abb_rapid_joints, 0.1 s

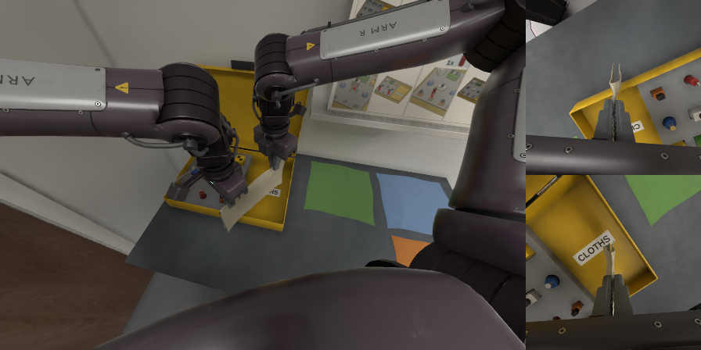R joints 131 29 -124 109 -71 30 43, 451 -143 204, -3 -4 -100, -86 -51 4, 2. L joints 123 17 -104 115 -71 28 130, 363 4 204, -4 -2 -100, 86 51 -4, 2. Torso joints 654. Base. Head -15 52. Camera 128 -20 597, 59 -16 -79, -26 -97 0
T_ROB_R: MoveAbsJ [131.2,29.3,-123.7,109.1,-70.8,30.2,42.9], vmax, fine, tool0;
T_ROB_R: g_MoveTo 2.0;
T_ROB_L: MoveAbsJ [123.2,16.6,-104.3,115.3,-70.7,28.5,130.4], vmax, fine, tool0;
T_ROB_L: g_MoveTo 1.9;
Set_torso [653.6];
Set_base [0.0,0.0,0.0];
Set_head [-15.1,51.9];

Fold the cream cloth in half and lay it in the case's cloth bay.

T_ROB_R: MoveAbsJ [130.5,26.1,-125.7,103.2,-71.0,31.5,34.1], vmax, fine, tool0;
T_ROB_R: g_MoveTo 0.0;
T_ROB_L: MoveAbsJ [121.7,15.1,-104.1,111.5,-70.7,28.7,133.6], vmax, fine, tool0;
T_ROB_L: g_MoveTo 0.0;
Set_head [-14.9,51.9];
